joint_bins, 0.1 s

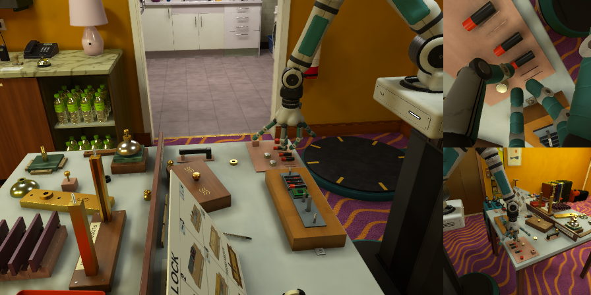R joints 17 34 125 1 21 -108, 452 -118 69, 0 1 -100, 0 100 1, 22, tips 0 -19 147, 111 -36 131, 12 16 147, -11 15 146, -113 -37 129. Torso joints 775. Base. Camera 810 996 662, -9 -88 -47, -99 11 -1

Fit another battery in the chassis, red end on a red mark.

128 128 128 128 128 128 35 128 128 128 128 128 128 128 128 128 128 128 128 128 128 128 128 128 128 128
